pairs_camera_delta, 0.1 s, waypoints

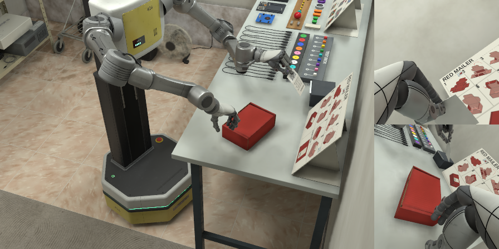R 150 8 1883, 4 75 67, 89 -33 31, 38, tips 14 24 134, 25 78 136, 6 78 135, -11 78 131. L 461 -235 2046, 73 67 15, -53 41 74, 0, tips 17 -43 134, 18 -55 135, 7 -48 68, -11 -46 60. Base. Camera 2240, -4 -74 -67

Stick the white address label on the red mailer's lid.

R: position x=+0 y=+0 z=+0 rotation rx=+0.4 ry=+0.6 rz=+0.4 thumb thumb_x=+0 thumb_y=+0 thumb_z=+0 middle middle_x=+1 middle_y=-1 middle_z=+0 ring ring_x=+0 ring_y=-1 ring_z=+0 | L: position x=-21 y=+13 z=-13 rotation rx=+0.5 ry=+1.7 rz=+1.8 thumb thumb_x=+0 thumb_y=-9 thumb_z=-3 index index_x=+2 index_y=+11 index_z=-4 middle middle_x=+0 middle_y=+0 middle_z=+0 ring ring_x=+0 ring_y=+0 ring_z=+1 | base forward=+0 left=+0 turn_left=+0.0
